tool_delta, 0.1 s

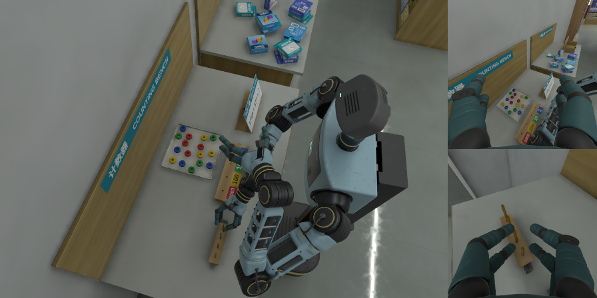R 33 1265 321, -52 62 -59, -75 0 66, 23, tips 19 -20 131, 19 20 130, -19 20 130, -19 -20 130. L 84 824 464, -31 33 89, 95 7 30, 112, tips 19 66 131, 19 -66 131, -19 -66 131, -19 66 131. Base. Camera 1399, 3 89 46, 100 -3 0

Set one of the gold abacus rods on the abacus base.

R486500511500500500502t500498501i500501501m500501501r500499501 L500500500500500500500
